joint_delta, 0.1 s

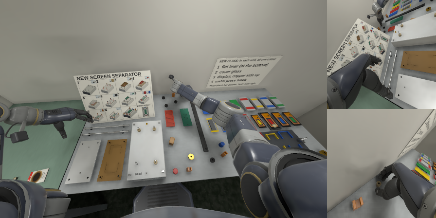R joints 14 65 -79 42 18 -72 111, 711 -229 22, 29 1 -96, 41 -90 11, 27, tips 15 25 124, 24 67 125, 6 69 125, -10 40 66, -22 39 59. L joints 88 58 -61 102 88 -95 -44, 391 360 173, 0 0 -100, -64 77 0, 96, tips 15 12 123, 21 -106 124, 4 -106 125, -13 -107 122, -28 -104 102. Torso joints 567. Base. Head -6 52. Camera 109 -6 622, 62 -6 -79, -10 -99 0

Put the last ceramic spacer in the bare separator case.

R489496502479497514503489t500504499i500497499m500498499r500500499l501500500 B500500500
